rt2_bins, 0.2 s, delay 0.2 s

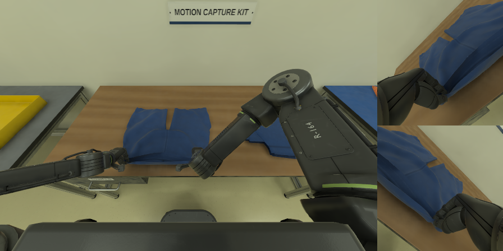R 361 -30 875, -7 0 -100, 100 0 -7, 0, tips 13 35 104, 19 43 106, 4 41 106, -10 38 102, -24 40 92. L 360 295 875, -7 0 -100, -100 0 7, 0, tips 13 -33 104, 19 -44 106, 4 -41 106, -11 -38 103, -24 -40 92. Base. Head 0 52. Camera 127 2 1441, 62 0 -78, 0 -100 0

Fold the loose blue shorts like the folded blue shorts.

0 128 128 128 128 128 128 255 128 128 128 128 128 128 128 128 128 128 128 128 128 128 128 128 128 128 128 128 128 255 128 128 128 128 128 128 128 128 128 128 128 128 128 128 128 128 128 128 128 128
